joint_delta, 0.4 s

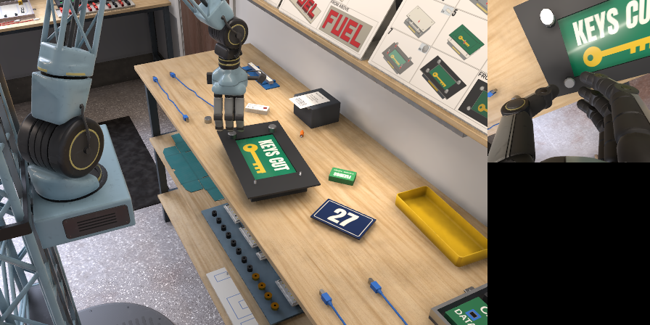R joints -41 20 -19 124 12 37 129, 529 210 112, 0 1 -100, -44 -90 -1, 36, tips 0 -30 176, 30 28 178, 0 28 178, -30 29 178. Torso joints 487. Camera 98 -1019 869, 29 77 -57, 93 -37 -2

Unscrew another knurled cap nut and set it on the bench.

R503512503501504489497501t500500500i500500500m500500500r500500500
